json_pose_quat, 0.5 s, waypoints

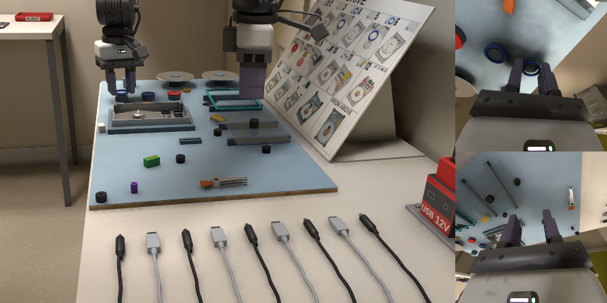R 175 -108 136, 0 0 -100, 0 -100 0, 41. L -106 183 41, 1 0 -100, -88 -47 0, 30. Base. Camera 144 -859 347, 0 92 -40, 100 2 3
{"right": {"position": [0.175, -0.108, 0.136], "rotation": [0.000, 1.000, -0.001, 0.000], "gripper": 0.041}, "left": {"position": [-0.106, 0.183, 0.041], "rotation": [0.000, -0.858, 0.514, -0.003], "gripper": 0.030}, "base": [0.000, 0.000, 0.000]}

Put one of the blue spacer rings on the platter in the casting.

{"left": {"position": [-0.058, 0.081, 0.074], "rotation": [0.001, -0.858, 0.514, -0.003], "gripper": 0.000}}
